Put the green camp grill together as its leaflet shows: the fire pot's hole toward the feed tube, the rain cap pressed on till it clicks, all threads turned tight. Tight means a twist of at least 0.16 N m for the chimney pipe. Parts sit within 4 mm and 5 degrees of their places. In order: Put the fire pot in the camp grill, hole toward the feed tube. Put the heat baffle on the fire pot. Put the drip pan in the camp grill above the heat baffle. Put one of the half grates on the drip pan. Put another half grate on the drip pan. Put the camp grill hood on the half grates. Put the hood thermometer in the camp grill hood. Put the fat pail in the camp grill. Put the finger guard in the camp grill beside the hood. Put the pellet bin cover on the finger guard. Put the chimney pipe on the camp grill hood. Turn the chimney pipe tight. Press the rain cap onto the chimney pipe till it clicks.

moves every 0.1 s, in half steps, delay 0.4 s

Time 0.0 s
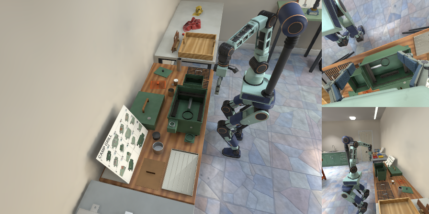C547 R585741514500600500465500406138e653656568

hold
R500496500
R500484500e500484500
R500468500e500466500
R500456500e500458500
R500448500e502458499
R500450500e500458500
R500458500e498460501
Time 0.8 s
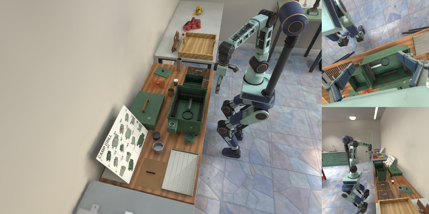C547 R585737514500600499465499406138e653652568

R500460500e500460500
R500462500e500460500
R500462500e500460500
R500464500e500458500
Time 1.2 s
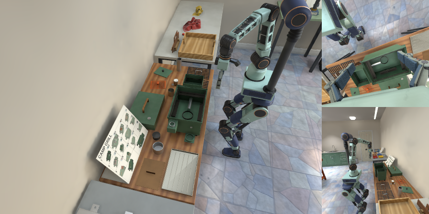C547 R585726514500600499465499406138e653643568

R500474500e497460499
hold
hold
hold
